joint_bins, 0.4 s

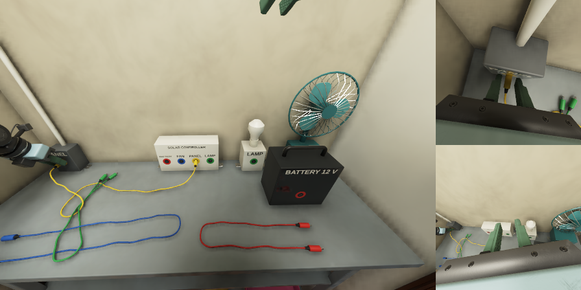R joints 155 25 -69 89 81 -82 45, 546 -44 1356, 77 37 -52, 43 -90 0, 28. L joints 112 73 -79 54 93 -62 -12, 582 702 915, 50 6 -86, 15 -99 1, 28. Torso joints 369. Base. Camera 216 11 1291, 83 10 -55, 12 -99 0

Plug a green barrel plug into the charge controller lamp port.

128 128 128 128 128 128 128 64 130 133 129 136 126 125 132 65 128 128 128 128
